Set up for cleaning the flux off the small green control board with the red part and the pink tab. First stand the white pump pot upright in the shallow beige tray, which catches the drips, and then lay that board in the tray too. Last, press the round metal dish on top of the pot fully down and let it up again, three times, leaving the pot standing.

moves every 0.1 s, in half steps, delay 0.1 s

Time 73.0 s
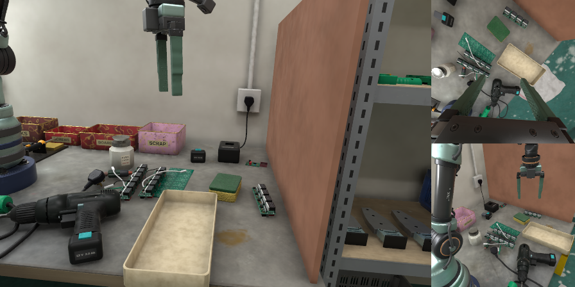C516 R480516384504600499543498410080

hold
R495504505500492500500
R488508514500478498500
R480514526498460498500
R473520535498446498500
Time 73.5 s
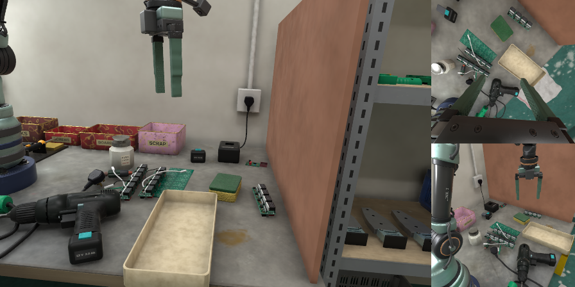C516 R478518386504600499553497415080

R469524544495436497500
R463528548495428497500
R462530551495422497500
R460528551493420497500
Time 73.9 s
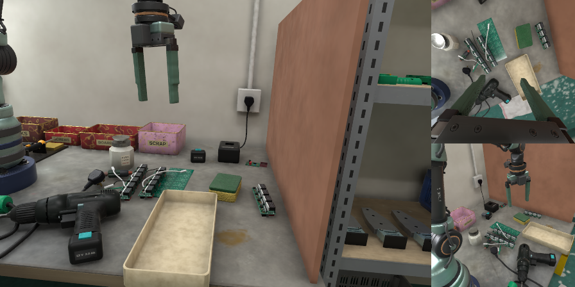C516 R471523395507600499586494450080

R460528551493420497500
R462528551493422497500
R462528551493422497500
R462528551493420497500
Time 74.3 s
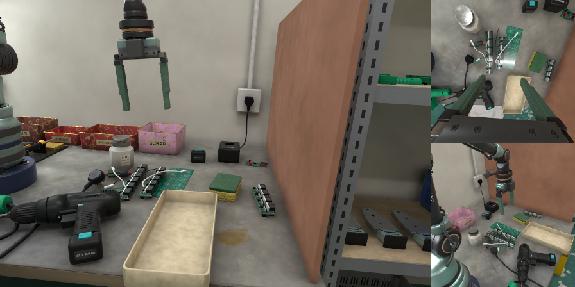C516 R462529406510599500599490506080

R462528551493420497500
R464528550493422497500
R463526548493422497500
R463526548493422495500
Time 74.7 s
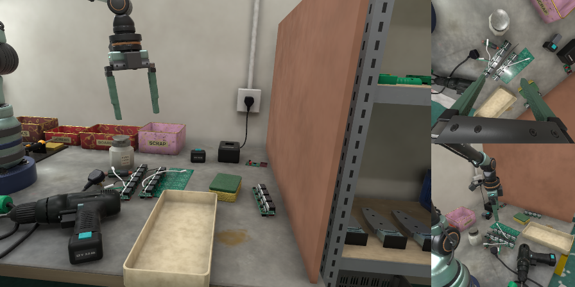C516 R454535416512599502580489559080

R464526550493420495500
R464528550491420495500
R464526550491422495500
R463526548493422493500
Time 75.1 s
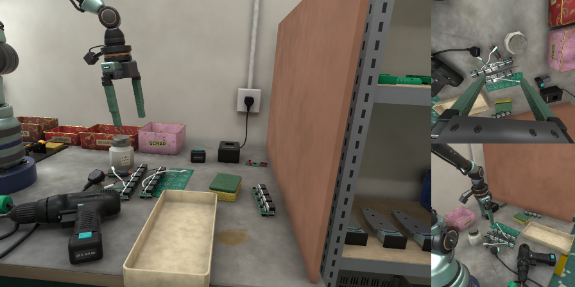C516 R447541426515599504533491594080

R465524548493424493500
R467524546493428493500
R470520539493438495500
R473516533493448495500
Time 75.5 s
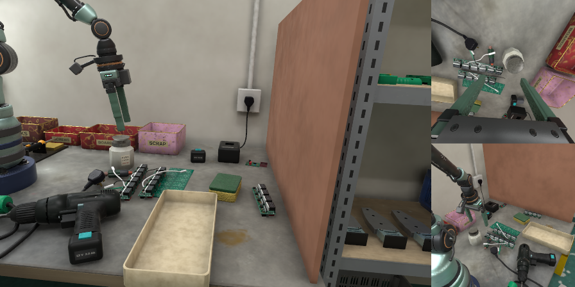C516 R440546435517598507480496598080

R480512528495458497500
R485510523497468496500
R490508514498480498500
R495504507
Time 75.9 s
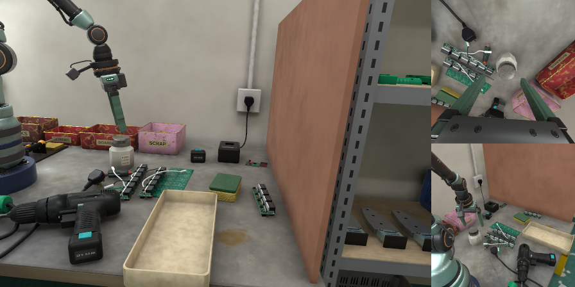C516 R436548440517598509453500588080

hold
hold
R498502500500500500500
R494518501500498500500
R490536504
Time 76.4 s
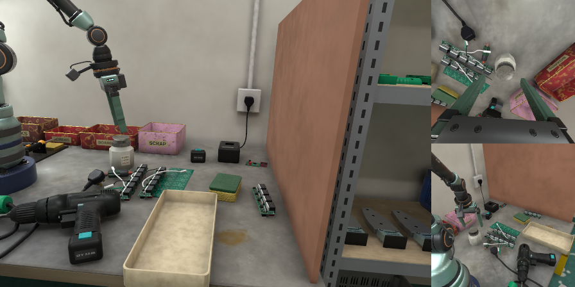C516 R436549440517598509451500587080

R495554505500498500500
R499564504
R503564504
R505556503
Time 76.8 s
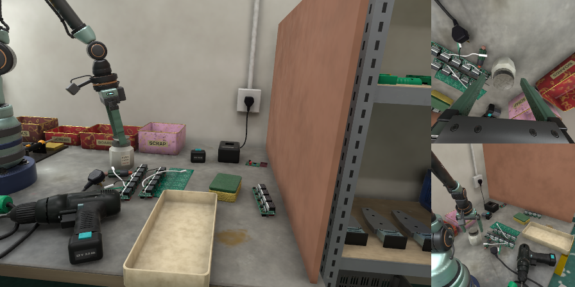C516 R434559441516598509450500587080

R505542503
R503530504
R502516502
hold
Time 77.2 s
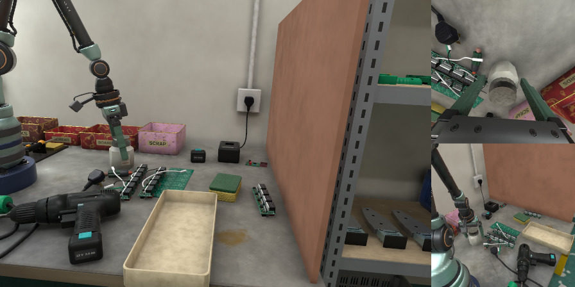C516 R435568441516598509450500587080

hold
R500500500500500500474
R500500500
hold
hold
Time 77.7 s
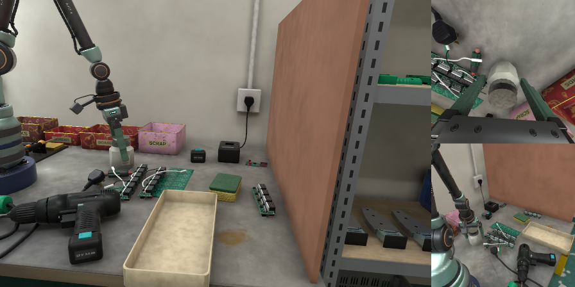C516 R435570441516598509450500587075

hold
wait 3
R500480500
R502456500
R505434493500502500500
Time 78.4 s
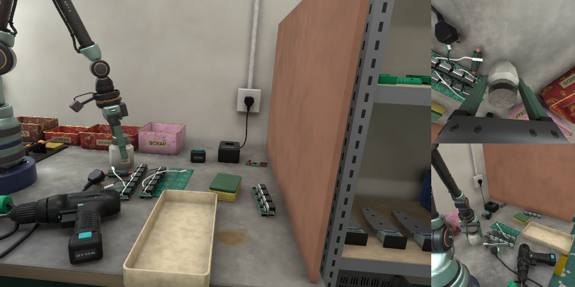C516 R435567441516598509450500587063

R509422482500508500500
R526432457500520500500
R543454430500530500500
R555478412500536500500
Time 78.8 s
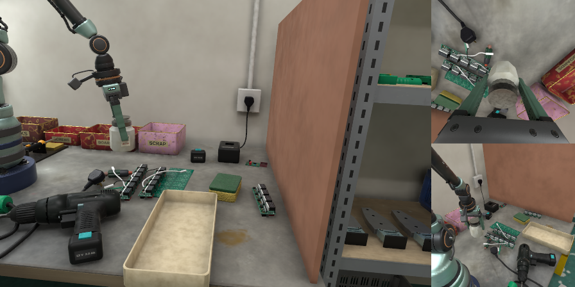C516 R439553436517598508459500591063

R559492401500538500500
R562500397500540500500
R562500395500538500500
R562500393500536498500
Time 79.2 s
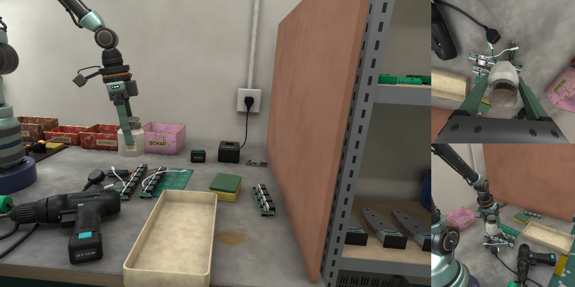C516 R451551417518598503486500599064

R562500393500534498500
R562502393500532498500
R562500393500528500500
R562500393500526500500
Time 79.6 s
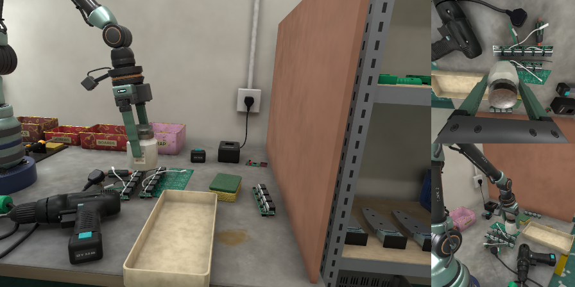C516 R464551396519598498509500600064

R560500395500524498500
R560502395500524498500
R560502397500522498500
R557502404500518500500
